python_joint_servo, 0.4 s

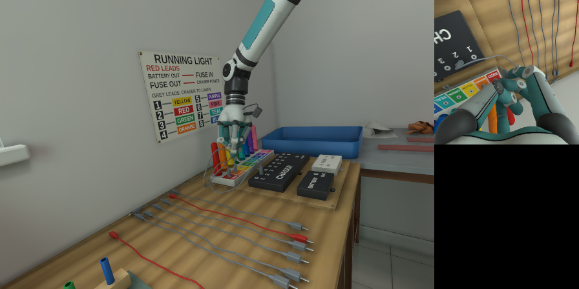R joints 10 41 90 21 54 -39, 645 -24 130, -1 30 -95, 96 26 8, 18, tips 0 29 99, 15 -3 145, 6 -9 116, -5 -10 115, -7 0 140. Torso joints 659. Base. Camera 308 489 319, 59 -77 -24, -80 -58 -13
arm.servo_j([0.169, 0.720, 1.563, 0.371, 0.949, -0.681])
arm.gripper.move(0.018)
arm.move_thumb(0.000, 0.029, 0.099)
arm.move_index(0.015, -0.003, 0.145)
arm.move_middle(0.006, -0.009, 0.116)
arm.move_ring(-0.005, -0.010, 0.115)
arm.move_little(-0.007, 0.000, 0.140)
torso.move(0.659)
base.move(0.000, 0.000, 0.000)

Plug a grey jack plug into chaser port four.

arm.servo_j([0.367, 0.676, 1.702, 0.599, 0.751, -1.342])
arm.gripper.move(0.019)
arm.move_thumb(0.000, 0.028, 0.100)
arm.move_index(0.004, -0.001, 0.139)
arm.move_middle(-0.005, -0.011, 0.106)
arm.move_ring(0.006, -0.011, 0.105)
arm.move_little(0.003, -0.001, 0.134)
